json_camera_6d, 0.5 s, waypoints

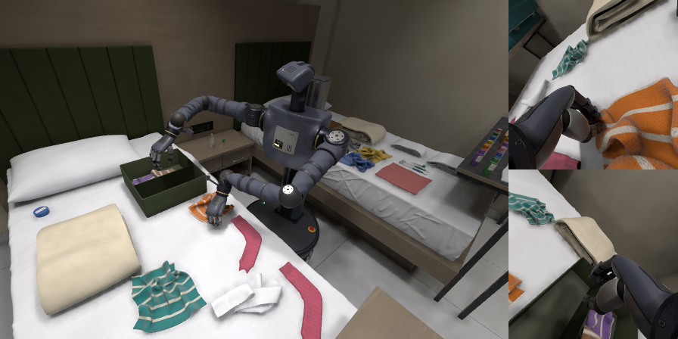R -425 -24 1131, -12 86 49, -56 35 -75, 32, tips 15 23 124, 21 70 126, 4 71 125, -12 71 121, -28 73 109. L -194 244 1122, -7 84 54, 42 -47 78, 7, tips 15 -29 124, 21 -52 126, 4 -49 125, -13 -51 122, -28 -53 109. Base. Camera 1437, 7 -83 -56
{"right": {"position": [-0.425, -0.024, 1.131], "rotation": [0.819, 0.363, -0.445, -0.562, 0.351, -0.749], "gripper": 0.032, "thumb": [0.015, 0.023, 0.124], "index": [0.021, 0.070, 0.126], "middle": [0.004, 0.071, 0.125], "ring": [-0.012, 0.071, 0.121], "little": [-0.028, 0.073, 0.109]}, "left": {"position": [-0.194, 0.244, 1.122], "rotation": [-0.906, -0.284, 0.314, 0.416, -0.467, 0.780], "gripper": 0.007, "thumb": [0.015, -0.029, 0.124], "index": [0.021, -0.052, 0.126], "middle": [0.004, -0.049, 0.125], "ring": [-0.013, -0.051, 0.122], "little": [-0.028, -0.053, 0.109]}, "base": [0.000, 0.000, 0.000]}

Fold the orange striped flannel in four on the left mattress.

{"right": {"position": [-0.426, -0.023, 1.131], "rotation": [0.819, 0.363, -0.445, -0.562, 0.351, -0.749], "gripper": 0.033, "thumb": [0.015, 0.023, 0.124], "index": [0.021, 0.070, 0.125], "middle": [0.004, 0.071, 0.125], "ring": [-0.012, 0.071, 0.121], "little": [-0.028, 0.073, 0.109]}, "left": {"position": [-0.194, 0.246, 1.123], "rotation": [-0.906, -0.282, 0.314, 0.416, -0.466, 0.781], "gripper": 0.000, "thumb": [0.021, -0.073, 0.103], "index": [0.019, -0.028, 0.113], "middle": [0.006, -0.035, 0.118], "ring": [-0.013, -0.048, 0.122], "little": [-0.027, -0.049, 0.109]}, "base": [0.000, 0.000, 0.000]}
